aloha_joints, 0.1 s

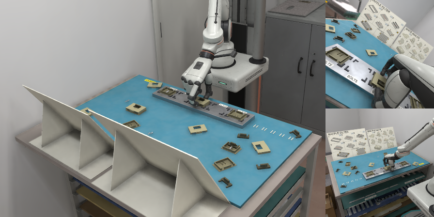R joints -30 -7 146 -89 18 103, 468 187 30, 7 6 -100, 100 2 7, 30, tips 23 32 155, 23 102 157, 9 64 89, -14 61 80, -31 59 73. Torso joints 427. Base. Camera 1700 1136 904, -63 -60 -50, -66 75 -7
[-0.518, -0.114, 2.547, -1.546, 0.320, 1.801, 0.22, 0.023, 0.032, 0.155, 0.023, 0.102, 0.157, 0.009, 0.064, 0.089, -0.014, 0.061, 0.080, -0.031, 0.059, 0.073, 0.427, 0.000, 0.000, 0.000]

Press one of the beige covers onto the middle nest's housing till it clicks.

[-0.520, -0.129, 2.542, -1.474, 0.324, 1.725, 0.23, 0.022, 0.030, 0.157, 0.022, 0.103, 0.159, 0.009, 0.064, 0.091, -0.014, 0.061, 0.081, -0.030, 0.059, 0.073, 0.427, 0.000, 0.000, 0.000]
